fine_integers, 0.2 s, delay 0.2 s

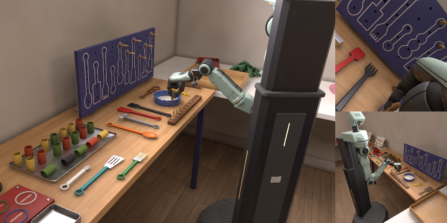R 313 419 108, 29 13 -95, 47 85 26, 0, tips 20 45 148, 22 67 150, 8 54 76, -13 51 68. Base. Camera -1281 648 744, 90 -11 -42, -10 -99 5
31323,41887,10832,7536,27780,2949,0,1957,4505,14819,2210,6745,15000,841,5379,7616,-1326,5054,6827,0,0,0

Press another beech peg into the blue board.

34241,50684,14677,5384,23868,7004,0,2146,5782,14441,2411,5450,14496,840,5393,7590,-1425,5213,6758,10,-1,2
